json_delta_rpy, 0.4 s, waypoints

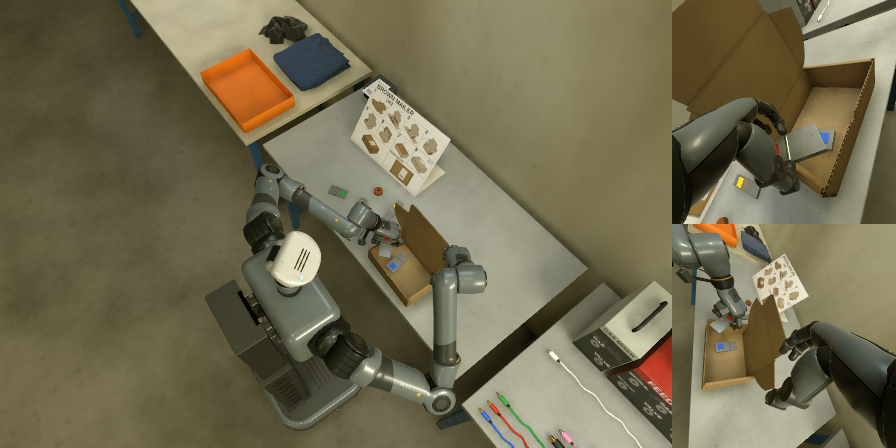R 495 -173 1166, 1 0 -100, 63 78 0, 62, tips 17 7 124, 27 86 125, 6 86 125, -16 86 121. L 477 89 921, 0 0 -100, -82 57 0, 26, tips 17 -14 111, 26 -68 110, 6 -45 64, -14 -43 57. Base. Camera -45 -431 2438, 24 41 -88, 83 -55 -3

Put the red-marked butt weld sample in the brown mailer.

{"right": {"position": {"x": -0.4, "y": -0.2, "z": 0.1}, "rotation": {"roll": 0.1, "pitch": 0.0, "yaw": 0.0}, "grip": 0.65, "thumb": {"thumb_x": 0.1, "thumb_y": -0.1, "thumb_z": 0.0}, "index": {"index_x": -0.4, "index_y": 0.2, "index_z": 0.0}, "middle": {"middle_x": 0.0, "middle_y": 0.2, "middle_z": 0.0}, "ring": {"ring_x": 0.3, "ring_y": 0.2, "ring_z": 0.0}}, "left": {"position": {"x": 18.6, "y": -105.7, "z": 0.6}, "rotation": {"roll": -0.4, "pitch": 0.0, "yaw": -28.9}, "grip": 0.12, "thumb": {"thumb_x": 1.3, "thumb_y": -10.8, "thumb_z": -2.0}, "index": {"index_x": -1.0, "index_y": 12.5, "index_z": -6.5}, "middle": {"middle_x": 0.0, "middle_y": -0.1, "middle_z": 0.7}, "ring": {"ring_x": 0.1, "ring_y": 0.0, "ring_z": -0.1}}}
